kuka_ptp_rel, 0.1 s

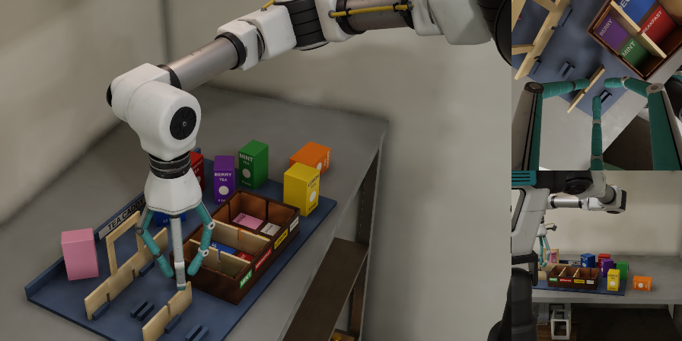R joints 60 51 -71 97 -109 87 70, 492 -217 93, -1 0 -100, -89 45 1, 26, tips 0 -19 199, 17 10 199, -17 10 200. Torso joints 453. Base. Camera 445 659 869, -7 -83 -55, -100 9 0

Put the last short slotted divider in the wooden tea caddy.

PTP_REL {A1 -0.26, A2 -0.31, A3 -0.03, A4 -0.40, A5 -0.33, A6 -0.36, A7 0.81}
GRIP(26.4)
